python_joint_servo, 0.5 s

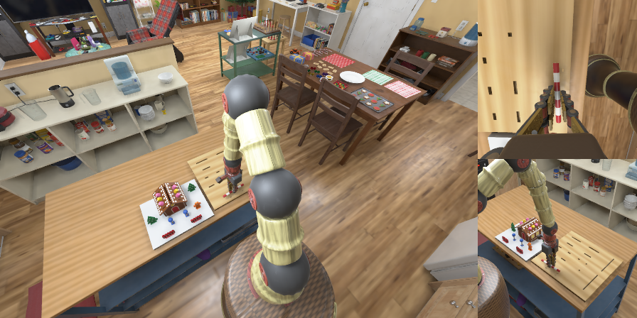R joints 17 33 16 117 2 13 72, 476 -133 926, 1 0 -100, -100 1 -1, 12. Torso joints 364. Base. Camera 40 143 1850, 50 -36 -78, -58 -81 0
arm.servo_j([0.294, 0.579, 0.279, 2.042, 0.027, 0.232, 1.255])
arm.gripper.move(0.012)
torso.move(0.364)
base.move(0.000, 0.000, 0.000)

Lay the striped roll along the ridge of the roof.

arm.servo_j([0.141, 0.521, 0.239, 2.030, 0.022, 0.349, 1.052])
arm.gripper.move(0.000)
